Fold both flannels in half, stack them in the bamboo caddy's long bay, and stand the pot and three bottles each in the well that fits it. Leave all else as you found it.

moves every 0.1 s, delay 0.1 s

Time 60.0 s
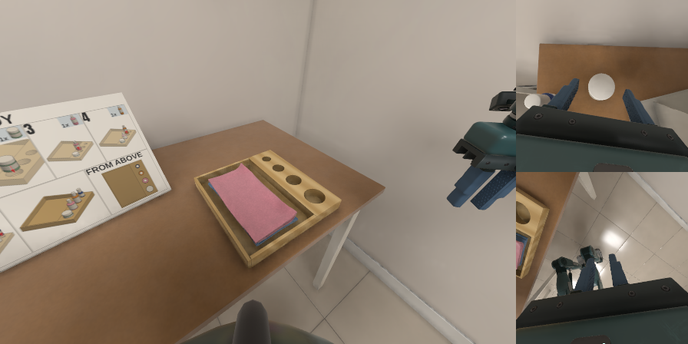C538 R585557303500600500599500486026e633531251 L301582314478579557593500536081e366544228

L496524509
L497519508
L499511504
hold
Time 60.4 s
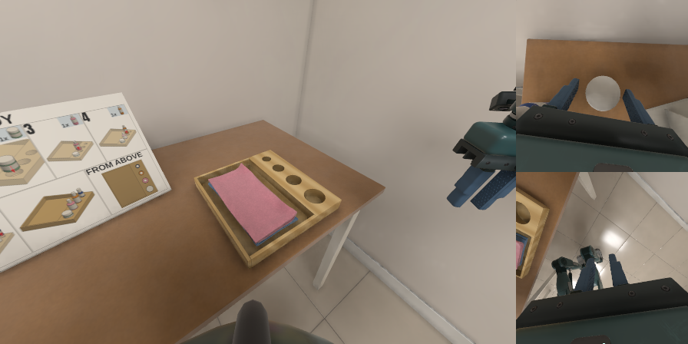C538 R585557303500600500599500486026e633531251 L300591318478579557593500535081e366542233

hold
L500499501500500500491
hold
hold
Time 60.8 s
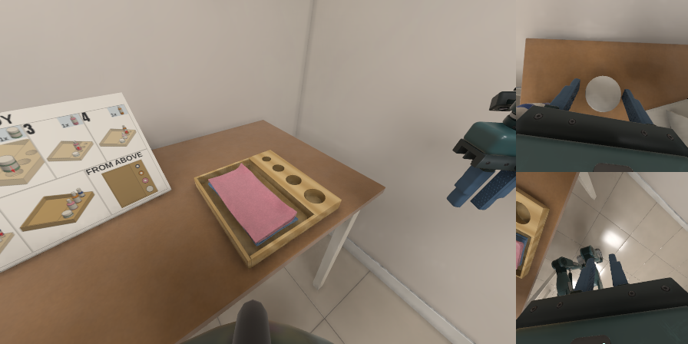C538 R585558303500600500599500486026e633531251 L300591318478579557593500536073e366542234

L500500500500500500491
hold
L500500500500500500491
hold
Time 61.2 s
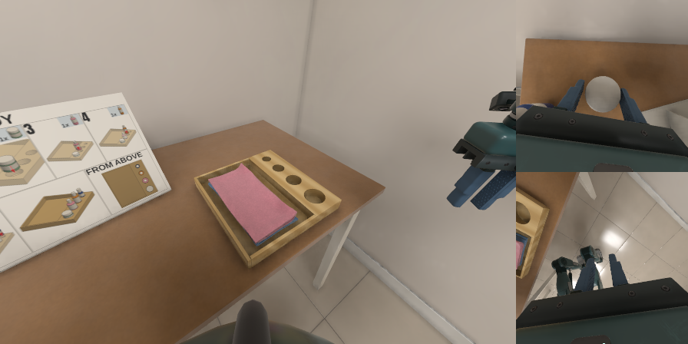C538 R585558303500600500599500486026e633531251 L300591318478579557593500536059e366542234

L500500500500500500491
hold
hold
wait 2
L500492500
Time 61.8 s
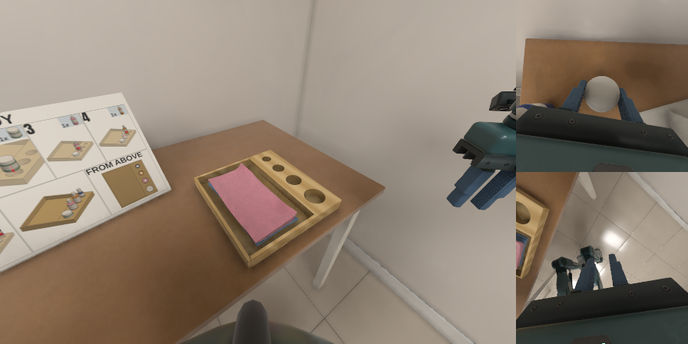C538 R585558303500600500599500486026e633531251 L300591318478579557593500536055e366542234

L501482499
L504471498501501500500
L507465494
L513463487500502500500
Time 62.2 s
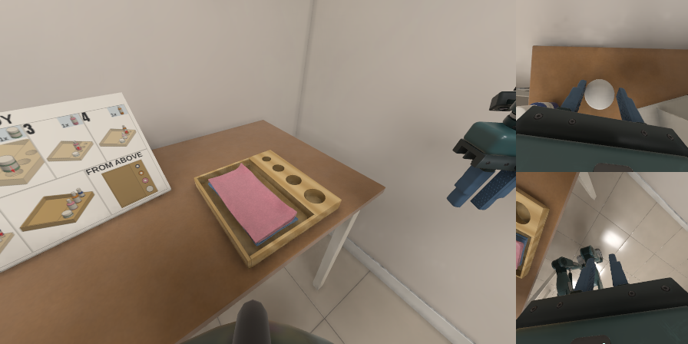C538 R585558303500600500599500486026e633531251 L301582317479579558594500535056e366542232

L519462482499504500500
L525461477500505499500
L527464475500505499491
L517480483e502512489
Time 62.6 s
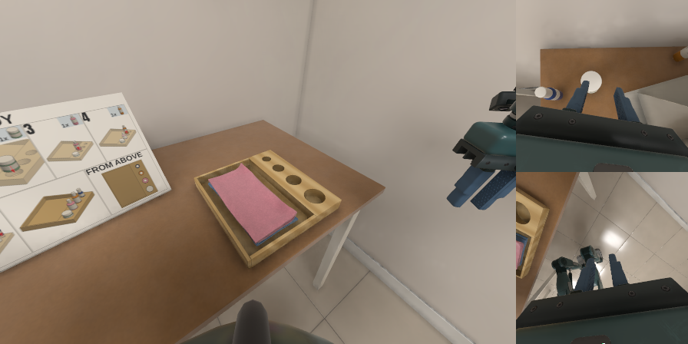C538 R585558303500600500599500486026e633531251 L310566309482578559595500530045e366546224

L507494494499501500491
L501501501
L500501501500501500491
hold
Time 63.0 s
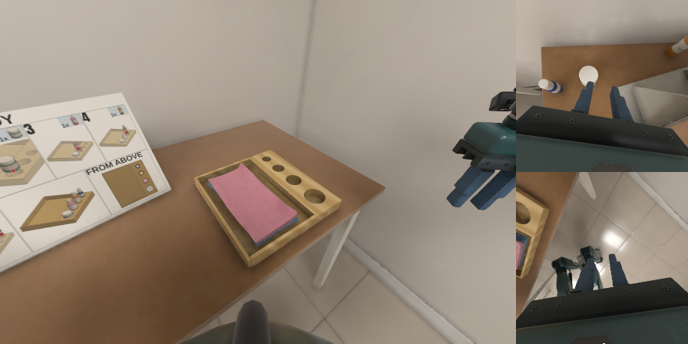C538 R585558303500600500599500486026e633531251 L313562306482579559596500528032e367549221

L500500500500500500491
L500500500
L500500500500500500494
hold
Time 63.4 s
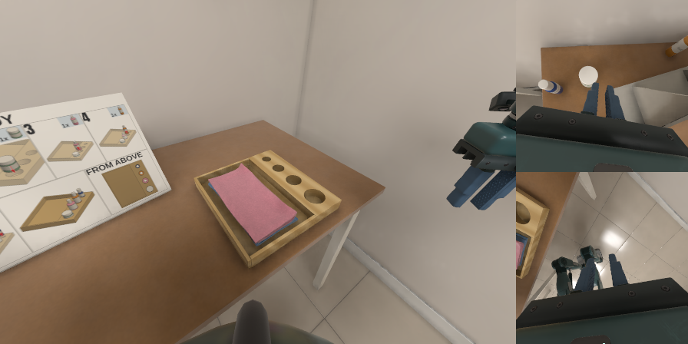C538 R585558303500600500599500486026e633531251 L313562306483579559596500528010e367549221

L500500500500500500497
L498502501500499500536
L493509505
L486517509500498500540
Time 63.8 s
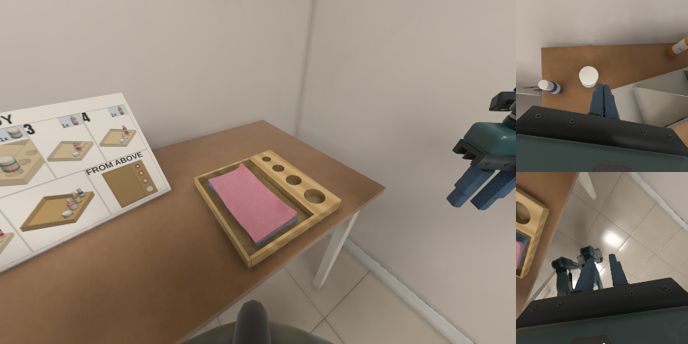C538 R585558303500600500599500486026e633531251 L312563307482579559596500529005e367549221

L480524513500496500540
L479526514500495500540
L482522512500496500540
L487515508500497500540
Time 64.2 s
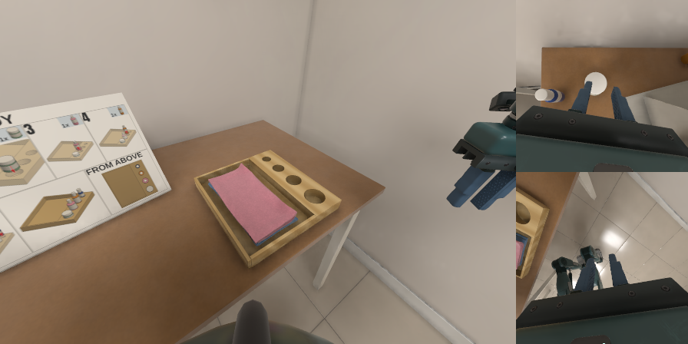C538 R585558303500600500599500486026e633531251 L304573312480579558594500534041e366546225

L493507504500498500540
hold
hold
L500500500
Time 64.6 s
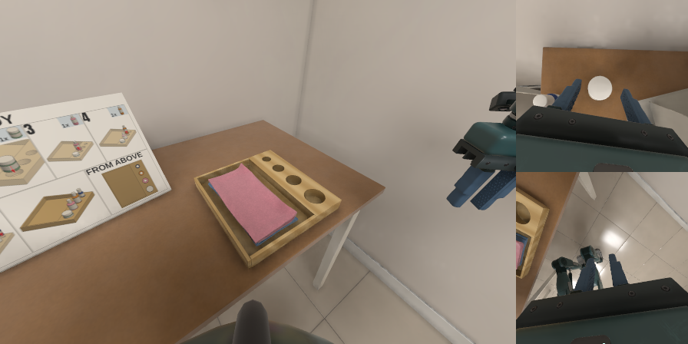C538 R585558303500600500599500486026e633531251 L302576313478579557593500536077e366543229

hold
L500503501
L499511503
L498520505500500501495
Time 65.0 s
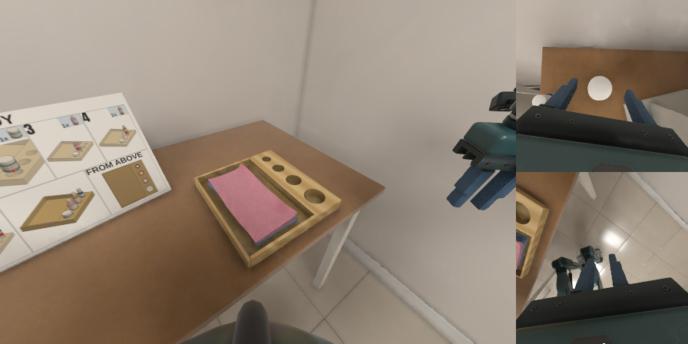C538 R585558303500600500599500486026e633531251 L302577314478579557593500536086e366543229

L497526507
L497528508
L497525507
L498518504
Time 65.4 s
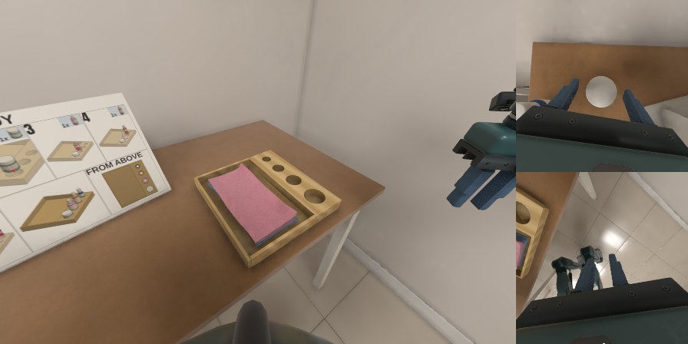C538 R585558303500600500599500486026e633531251 L300588317478579557593500536081e366542231

L499509502
hold
L500500500
L500499500500500500491
hold
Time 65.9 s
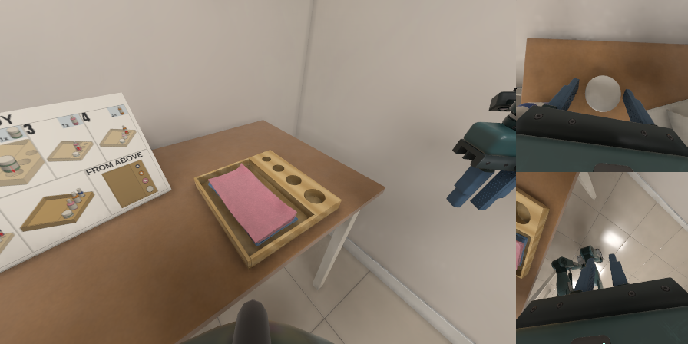C538 R585558303500600500599500486026e633531251 L300591318478579557593500536081e366542233

L500500500
L500500500500500500491
hold
L500500500500500500491
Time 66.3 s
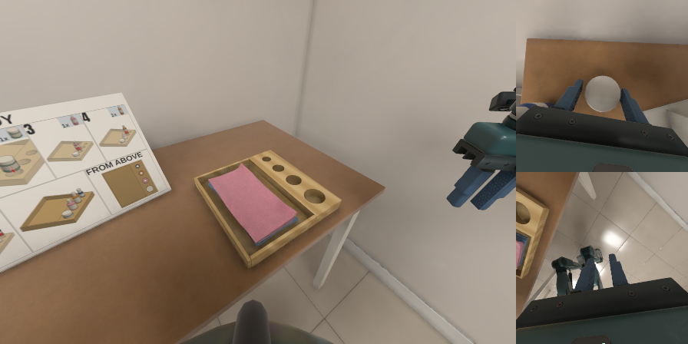C538 R585558303500600500599500486026e633531251 L300591318478579557593500536067e366542233

hold
L500500500500500500491
hold
hold
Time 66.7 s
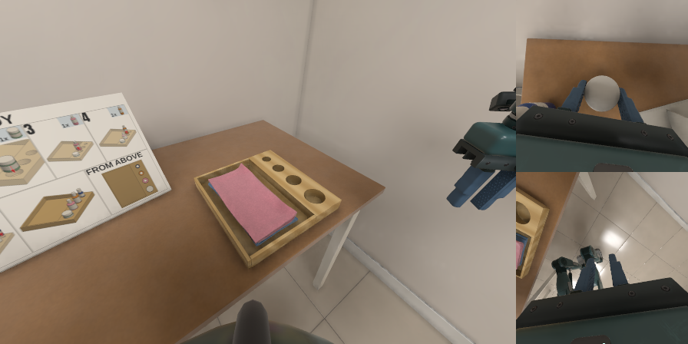C538 R585558303500600500599500486026e633531251 L300591318478579557593500536055e366542233

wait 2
L500492500
L501483500
L504472498500501499500
L508466493500502499500
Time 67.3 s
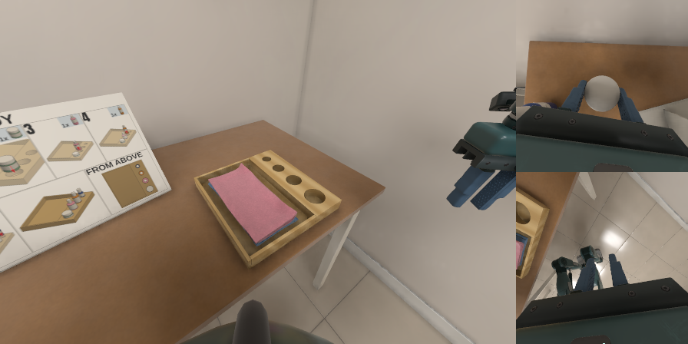C538 R585558303500600500599500486026e633531251 L300588318478579557593500536055e366542233

L514464485500503500500
L520465478501504500500
L526466471501505500500
L530468467500505500500e505525472
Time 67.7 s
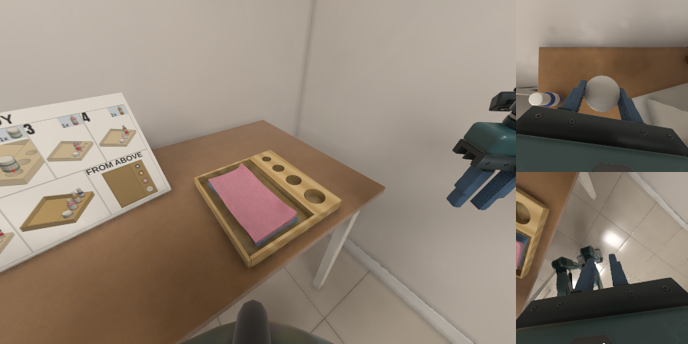C538 R585558303500600500599500486026e633531251 L306573312480579558595500532055e366545225

L532469465500505500500e506523475
L533469466500506500500e506518480
L533470466499507499500
L534471468500507499500
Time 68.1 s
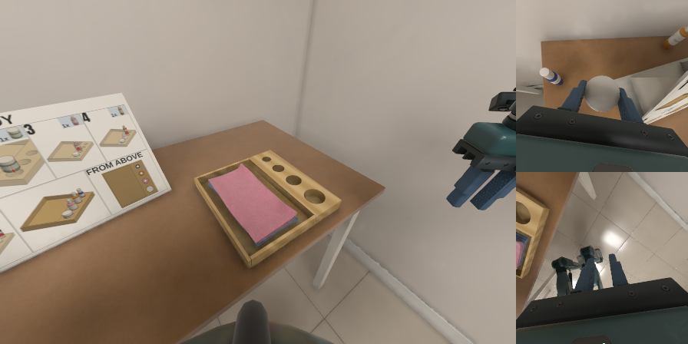C538 R585558303500600500599500486026e633531251 L319560298484578560597501525055e369555214

L537476475500506500500
L540482484500505500500
L545490496499506499500e503508495
L550496506499506499500e502507498
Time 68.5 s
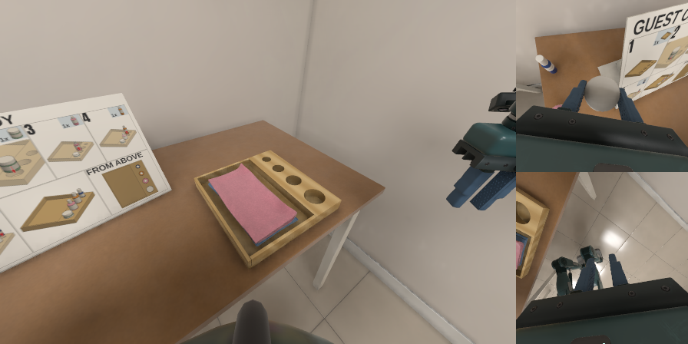C538 R585558303500600500599500486026e633531251 L334550287489578561598501518055e371559208

L553501513500505500500e502505498
L555503516500505500500e501502499
L556504517500505499500e500501500
L556504518500505499500e498497504
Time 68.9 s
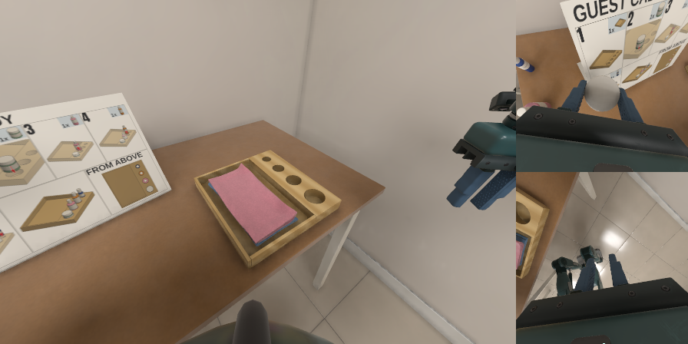C538 R585558303500600500599500486026e633531251 L352549290492579561599501512055e372561207

L556504518500505499500e496494507
L557505517500506499500e495491510
L556504517500505499500e494488512
L556504517500505499500e493484516
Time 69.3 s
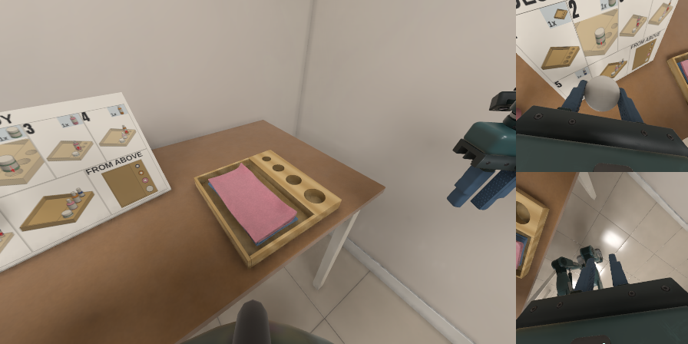C538 R585557303500600500599500486026e633531251 L378551298497579562600501505055e370559210

L555505517500505500500e493479521
L556505517500505500500e492477524
L556504517500505499500e493473529
L555504517500505499500
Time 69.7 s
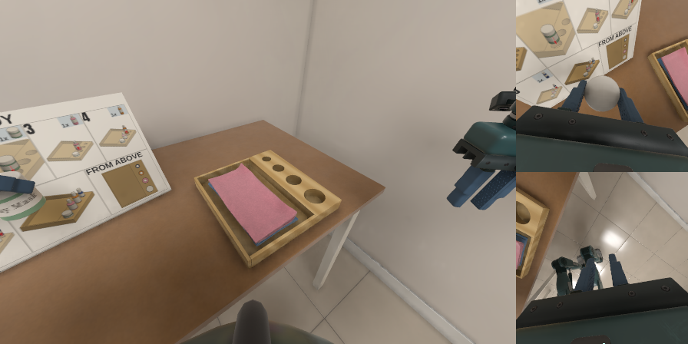C538 R585558303500600500599500486026e633531251 L401553306500579562600501499055e367551218

L556505517500505499500
L556505517500505500500
L556505516500505500500
L556504516500505499500e514461550
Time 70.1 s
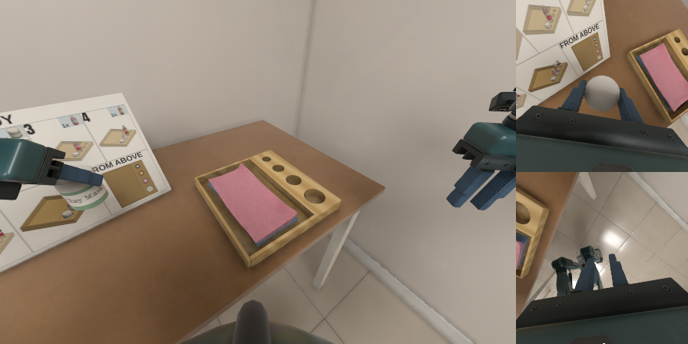C538 R585558303500600500599500486026e633531251 L424555313504579562600501492055e366537235

L555504516500505499500e519463550
L555504517500505500500
L555505517500505499500
L555504516500505499500
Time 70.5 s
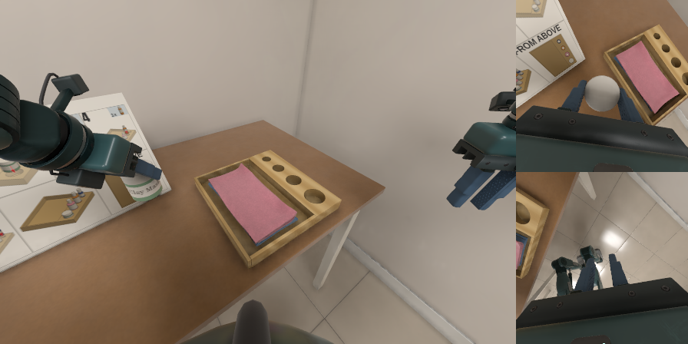C538 R585558303500600500599500486026e633531251 L447557320508579561599501486055e374521257

L555504516500504500500e540477547
L556505516500504500500e544480544
L555508515500505499500e545486539
L555510514500505499500e546492536
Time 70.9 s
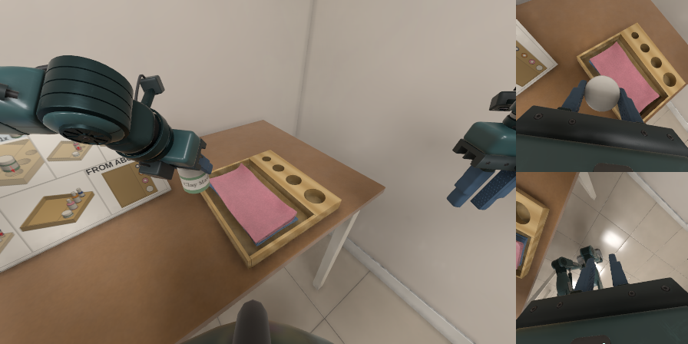C538 R585557303500600500599500486026e633531251 L470558327512579561598501480055e390511277

L554512512500505500500e547496533
L555513511500505500500e548500530
L555514511500505499500e549502526
L555514511500505499500e549505522
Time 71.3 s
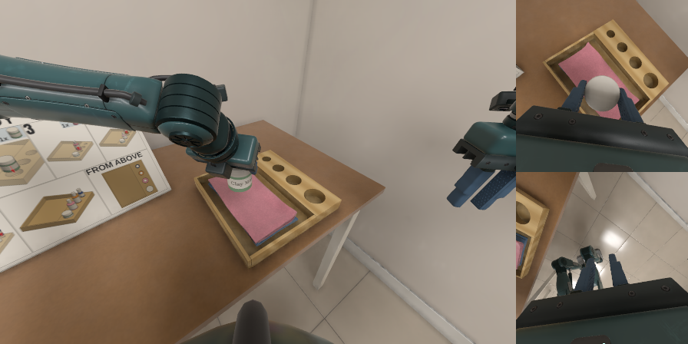C538 R585558303500600500599500486026e633531251 L493563333516579559596501473055e410509292

L555515511500505500500e549509520
L555515511500505500500e549510516
L554515511500505500500e548511512
L553515510500505500500e547513509
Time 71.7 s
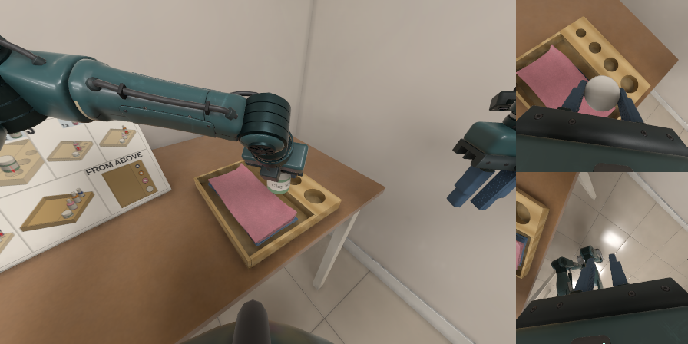C538 R585558303500600500599500486026e633531251 L516569338520579558594500467055e431512301

L548515509500505499500e542514506
L540515508500504499500e535515504
L528514506500503500500e525512502
L517511504500502500500
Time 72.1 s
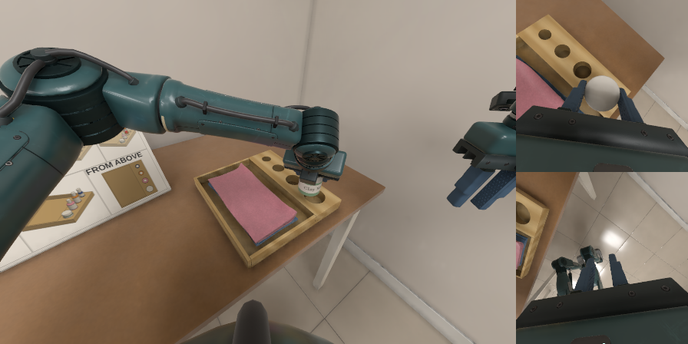C538 R585558303500600500599500486026e633531251 L536576342524579557592500461055e448518304

L508506502
hold
hold
L500500500
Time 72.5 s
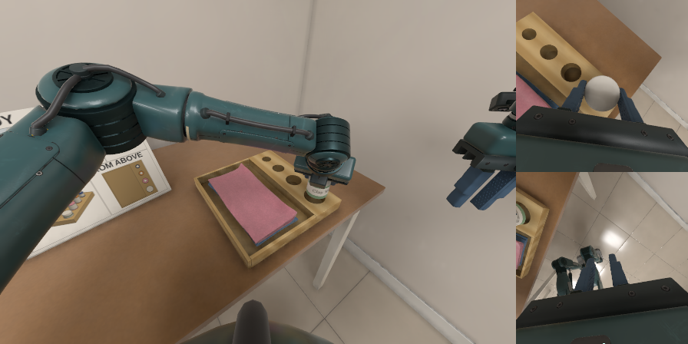C538 R585558303500600500599500486026e633531251 L540579343525579556591500459055e453520304

hold
L500502500
L499505500
L498508501
L498510501
L499512500
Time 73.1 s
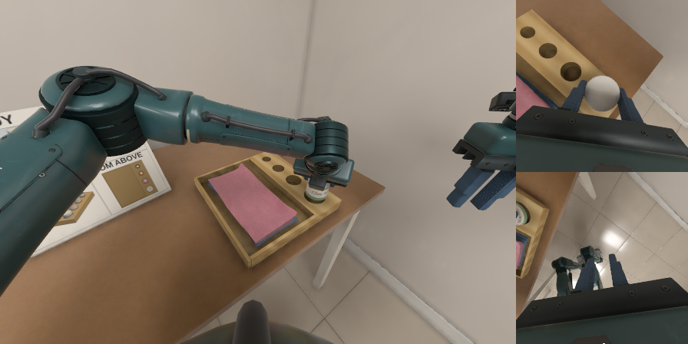C538 R585558303500600500599500486026e633531251 L540581343525579556591500459055e453521304

L500513500
L501514500
L500514500
L500512500
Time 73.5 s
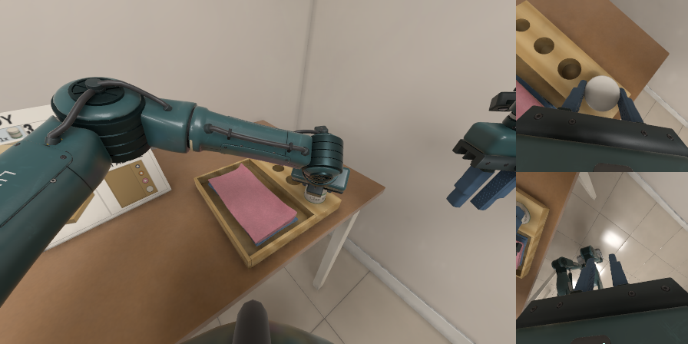C538 R585558303500600500599500486026e633531251 L540586343525579556591500459055e453524305

L500508500
hold
hold
L500502500500500500523
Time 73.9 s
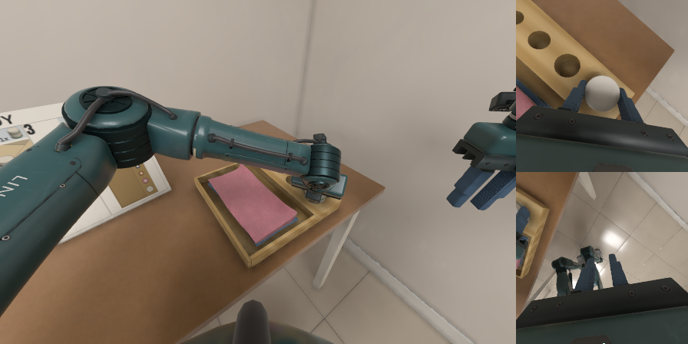C538 R585558303500600500599500486026e633531251 L540590343525579556591500459055e454527306

hold
hold
hold
hold
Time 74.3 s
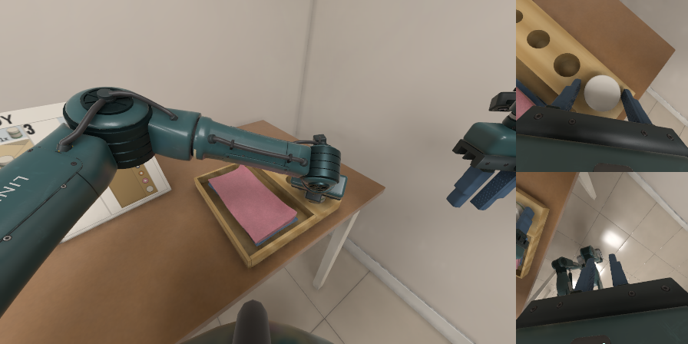C538 R585558303500600500599500486026e633531251 L540590343525579556591500459078e454527306

hold
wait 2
R500498500 L499498500e501494499
R500493500e500493500 L499492500e501489499
R500485500e500485500 L500484499e500484500
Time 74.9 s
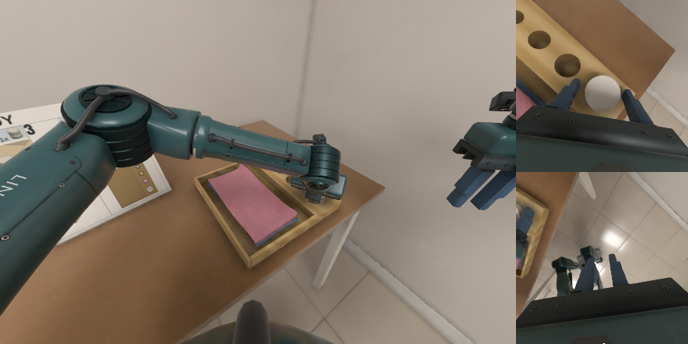C538 R585557303500600500599500486026e633532251 L540590343525579556591500459078e454526305

R500478500e500479500 L500478500e500479500
R500473500e499476501 L500474500e500476499
R500476500e499479501 L500477500e500479500
R500480500e500481501 L500480500e500481500
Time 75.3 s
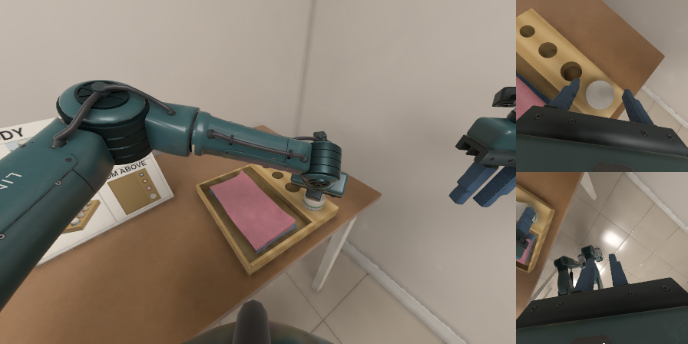C538 R585555303500600500599500486026e633531252 L540588343525579556591500459078e454526305

R500482500e500481500 L500482500e500481500
R500482500e500482500 L500482500e500481500
R500481500e500481500 L500480500e500481500
R500481500e500481500 L500480500e500481500
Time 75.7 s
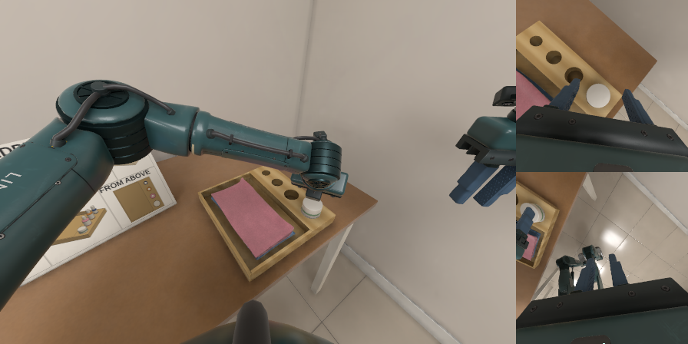C538 R585556303500600500599500486026e633532252 L540588343525579556591500459078e454526305

R500482500e500482500 L500482500e500482500
R500487500e501484499 L500488500e501484501
Re501490498 L500495500
hold
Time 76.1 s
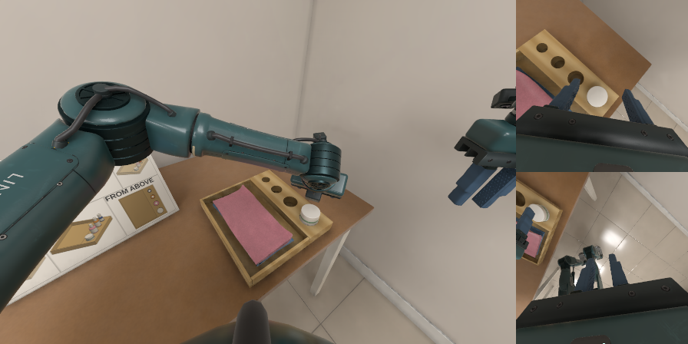C538 R585557303500600500599500486026e633532252 L540590343525579556591500459078e454526305

hold
hold
hold
L490499498499499500497
L479499497498498500496
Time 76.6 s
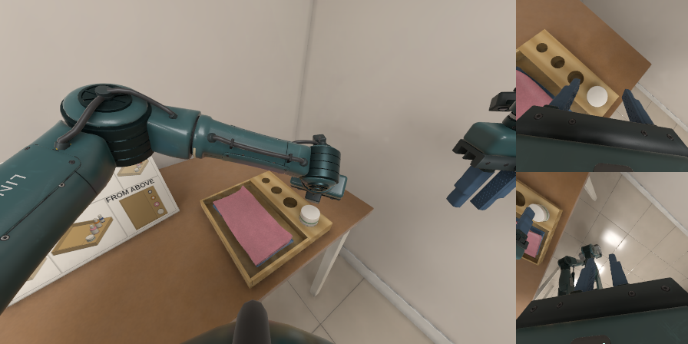C538 R585558303500600500599500486026e633531251 L540590343525579556591500459078e454526305

L466499495497497500500
L457500493497497500497e463493500
L450500491496496501500e457490497
L446500491495495501500e454492494
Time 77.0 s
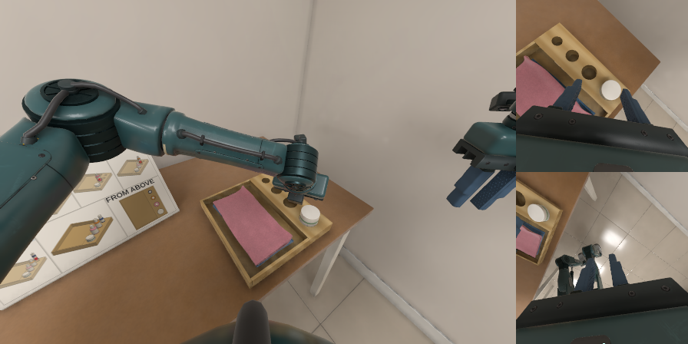C538 R585558303500600500599500486026e633531251 L527590341524581554593498462071e442524306

L445500491495495500500e453495491
L444500491495495500495e451495487
L445500490495495501500e452496484
L444500490495495501500e452497480
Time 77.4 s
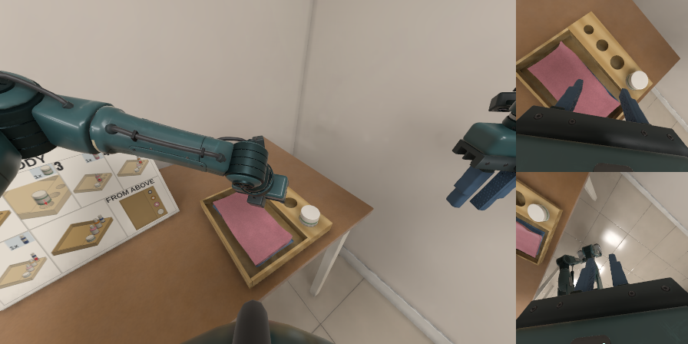C538 R585558303500600500599500486026e633531251 L504590337520584550595496469066e421521302

L444500490495494501500
L444500490495494501496
L444500490495495501500
L444500491496495500500e455502464
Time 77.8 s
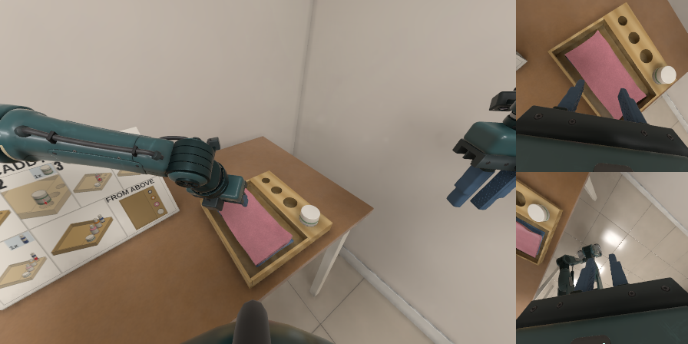C538 R585558303500600500599500486026e633531251 L480590332515588546597495477062e401521292

L444500491495495500500
L445499490495495501495
L445500490495495501500
L445500490495495501500
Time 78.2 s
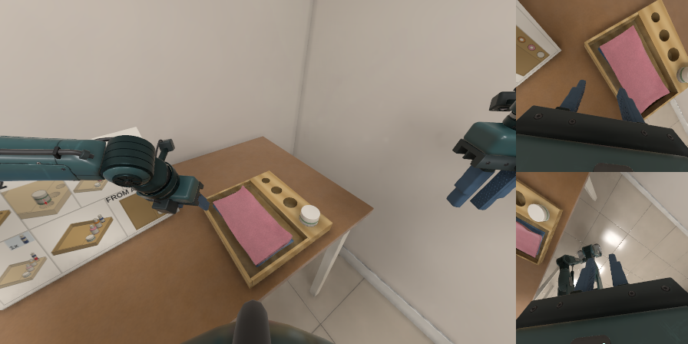C538 R585558303500600500599500486026e633531251 L457589328512590541599494484057e383523275

L445500490495495501500
L445500490496495500497
L445500489495495500500
L446500487495495501500
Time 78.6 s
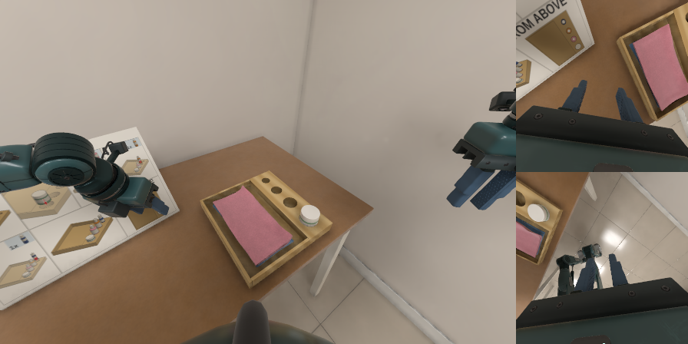C538 R585558303500600500599500486026e633531251 L433589323510593536599493492054e371531255

L448499484495495501500
L449499480496494501500
L450499477496494501500
L449500476495495501500
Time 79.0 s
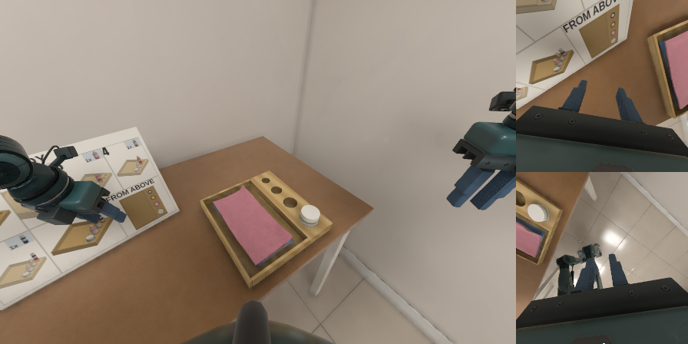C538 R585558303500600500599500486026e633531251 L411589316507595530600493500054e366540236

L450500476495495501500e502522465
L450500475495495501500
L450499475495495500500
L450500475495495500500
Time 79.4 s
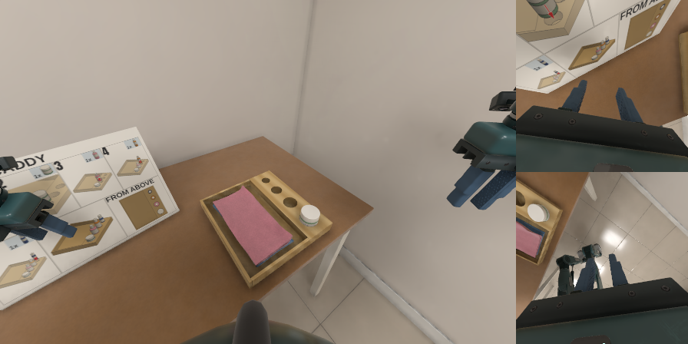C538 R585557303500600500599500486026e633531251 L390589305504597525600494507054e367549221

L450500475495495501500e505512481
L450499475495495501500e505512485
L450498476495494501500e504508489
L450499476495494501500e503504491
